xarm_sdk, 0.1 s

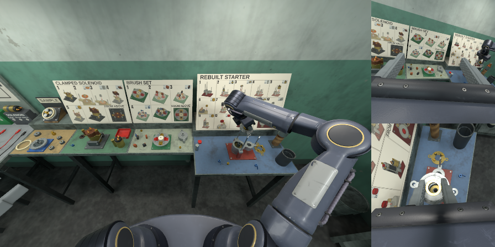R 544 -325 239, 16 -55 -82, -96 -27 0, 30. L 160 385 454, 95 -30 -7, -28 -94 20, 110. Base. Head 0 45. Camera 52 0 749, 71 0 -71, 0 -100 0
right.set_servo_cartesian([544.1, -324.8, 239.4, -179.8, -35.2, -74.7])
right.set_gripper_position(233)
left.set_servo_cartesian([160.0, 385.4, 454.4, 108.9, -77.5, 54.2])
left.set_gripper_position(850)
base.move(0.0, 0.0, 0.0)
head.move(0.1, 45.0)

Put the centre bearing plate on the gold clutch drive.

right.set_servo_cartesian([543.6, -323.8, 232.1, -179.8, -35.2, -74.7])
right.set_gripper_position(1)
left.set_servo_cartesian([160.1, 385.6, 454.3, 108.7, -77.5, 54.4])
